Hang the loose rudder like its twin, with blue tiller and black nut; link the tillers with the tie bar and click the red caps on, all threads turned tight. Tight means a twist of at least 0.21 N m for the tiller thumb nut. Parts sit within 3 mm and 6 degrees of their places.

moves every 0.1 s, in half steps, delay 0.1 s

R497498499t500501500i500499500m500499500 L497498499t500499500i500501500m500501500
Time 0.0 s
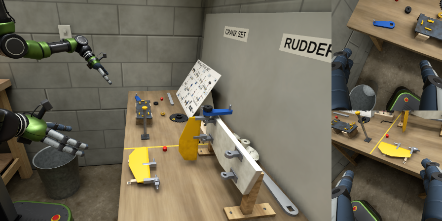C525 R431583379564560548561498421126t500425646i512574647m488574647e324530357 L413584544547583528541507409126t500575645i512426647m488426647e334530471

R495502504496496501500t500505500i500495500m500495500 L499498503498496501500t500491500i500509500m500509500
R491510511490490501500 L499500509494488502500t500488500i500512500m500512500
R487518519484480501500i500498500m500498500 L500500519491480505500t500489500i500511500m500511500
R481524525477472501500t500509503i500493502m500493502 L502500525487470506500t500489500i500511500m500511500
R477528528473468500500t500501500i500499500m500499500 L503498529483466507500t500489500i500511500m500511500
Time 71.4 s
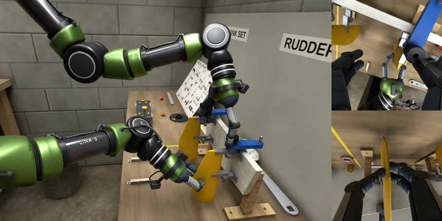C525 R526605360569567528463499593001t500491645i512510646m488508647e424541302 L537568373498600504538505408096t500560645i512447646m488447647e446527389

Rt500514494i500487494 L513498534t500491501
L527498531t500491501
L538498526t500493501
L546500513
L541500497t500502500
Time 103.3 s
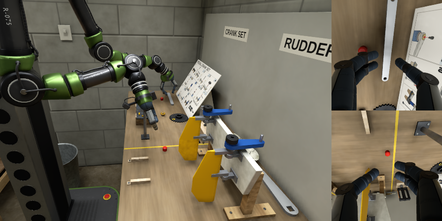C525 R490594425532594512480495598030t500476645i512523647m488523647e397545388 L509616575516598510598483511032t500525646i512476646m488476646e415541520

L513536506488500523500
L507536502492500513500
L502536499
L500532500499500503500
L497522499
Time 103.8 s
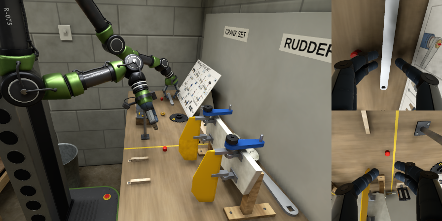C525 R490594425532594512480495598030t500476645i512523647m488523647e397545388 L512625577500600500599500511032t500525646i512476646m488476646e429533529

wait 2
Lt500501500
hold
Lt500496500i500504500m500504500
hold
Li500505500m500504500
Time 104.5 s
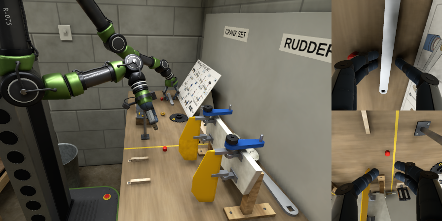C525 R490594425532594512480495598030t500476645i512523647m488523647e397545388 L512627577500600500599500512031t500525645i512476646m488476646e431531531

Lt500495500i500505500m500504500
Lt500495500i500504500m500504500
Lt500495500i500505500m500504500
Lt500495500i500505500m500504500
Lt500495500i500505500m500504500
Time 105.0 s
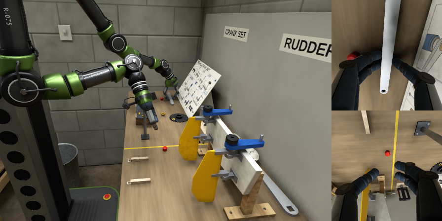C525 R490594425532594512480495598030t500476645i512523647m488523647e397545388 L512627577500600500599500512018t500519646i512483647m488483646e431531531

Lt500500499i500499500m500505500
Lt500494498i500505498m500504499
Lt500485493i500512495m500511495
Lt500475488i500519492m500517492
Lt500474487i500520492m500518492
hold
Lt500476489m500518492
Li500520492
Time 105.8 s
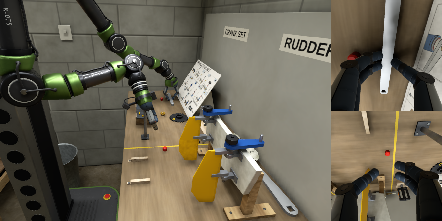C525 R490594425532594512480495598030t500476645i512523647m488523647e397545388 L512627577500600500599500512014t500516644i512485646m488485646e432531531

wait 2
R506518500500494500500 L497486499
R518538503500486500500 L499470496
R527560504501476502500 L498448494503502495500
R529568505501472502500 L496434487505502490500
R525566505501474502500 L490430474510504480500
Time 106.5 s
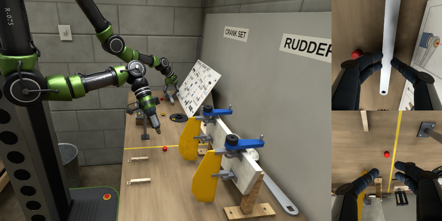C525 R494601426530594514471495596030t500476645i512523647m488523647e398545389 L512622576501600501599499511014t500516644i512485646m488485646e429533529

R520554504500478500500 L483430461514506472500
R511534501 L476430451517508469500
L472426450519508469500
L471430457517506474500
L476442466512504479500
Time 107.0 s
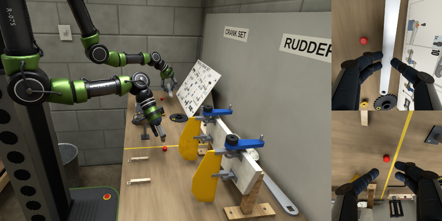C525 R497610427527595518460495591030t500476645i512523647m488523647e400545390 L509607568521597512598479505014t500516644i512485646m488485646e411542516

L484462478506504487500
hold
hold
hold
hold
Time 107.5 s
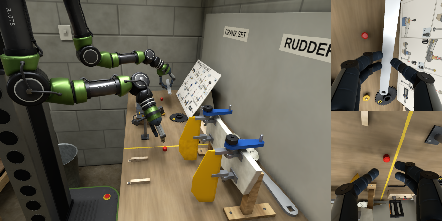C525 R497610427528594518460495591030t500476645i512523647m488523647e400545390 L507601565528595515596471502014t500516644i512485646m488485646e402545510

hold
hold
R503508501498500507500
R510518505495500516500
R519530508490500528500 Lt500478489i500521490m500519491
R525538511488500535500
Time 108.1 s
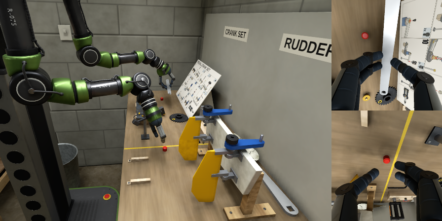C525 R497612427524596517460494591030t500476645i512523647m488523647e403546392 L506601565528595515596472502014t500516644i512485646m488485646e402545510

R525540511488498535500
R520540510489498533500
R513538506491500524500
R508536504495500516500
R502536499
